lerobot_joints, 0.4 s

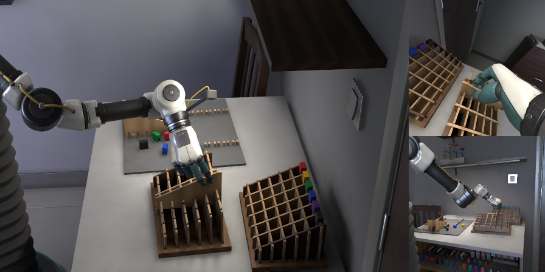R joints 21 42 61 -6 -83 115, 399 -704 152, 27 -24 -93, -56 -83 5, 0, tips 15 39 124, 24 53 126, 6 54 125, -10 43 56, -22 41 51. Torso joints 442. Base. Camera -383 -1709 1067, 52 67 -53, 79 -62 -1
{"j1.pos": 21.1, "j2.pos": 41.8, "j3.pos": 60.9, "j4.pos": -5.6, "j5.pos": -82.8, "j6.pos": 115.5, "grip.pos": 0, "thumb_x.pos": 15.3, "thumb_y.pos": 38.7, "thumb_z.pos": 123.9, "index_x.pos": 23.8, "index_y.pos": 53.3, "index_z.pos": 125.5, "middle_x.pos": 6.5, "middle_y.pos": 54.0, "middle_z.pos": 124.8, "ring_x.pos": -9.8, "ring_y.pos": 42.9, "ring_z.pos": 56.0, "little_x.pos": -21.6, "little_y.pos": 41.5, "little_z.pos": 51.2, "t1.pos": 441.9, "forward.pos": 0.0, "left.pos": 0.0, "turn_left.pos": 0.0}

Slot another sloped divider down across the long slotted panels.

{"j1.pos": 21.3, "j2.pos": 40.9, "j3.pos": 58.7, "j4.pos": -6.4, "j5.pos": -80.9, "j6.pos": 116.0, "grip.pos": 0, "thumb_x.pos": 17.0, "thumb_y.pos": 54.9, "thumb_z.pos": 117.7, "index_x.pos": 21.4, "index_y.pos": 44.4, "index_z.pos": 122.2, "middle_x.pos": 5.9, "middle_y.pos": 46.8, "middle_z.pos": 121.2, "ring_x.pos": -9.9, "ring_y.pos": 43.1, "ring_z.pos": 55.8, "little_x.pos": -21.3, "little_y.pos": 41.5, "little_z.pos": 51.2, "t1.pos": 441.8, "forward.pos": 0.1, "left.pos": 0.1, "turn_left.pos": 0.0}
